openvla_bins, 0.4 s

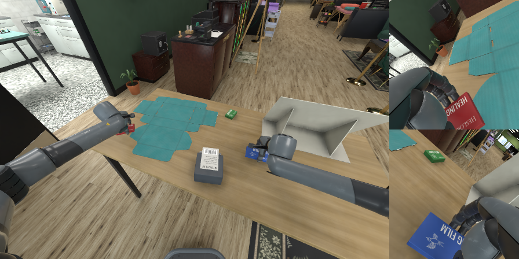R 308 112 687, 1 69 73, 34 -69 65, 55, tips 16 8 124, 26 79 125, 6 80 125, -16 80 121. L -368 -14 793, -1 68 73, 28 70 -65, 53, tips 16 -9 123, 26 -78 124, 6 -79 125, -15 -77 120. Base. Head 0 46. Camera 629, 0 -70 -72

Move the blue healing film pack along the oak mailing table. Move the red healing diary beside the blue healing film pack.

88 85 166 129 134 133 107 128 128 128 128 128 128 128 128 128 128 128 128 188 116 127 129 141 143 100 129 128 128 128 128 128 128 128 128 128 128 128 128 128 128 128 128
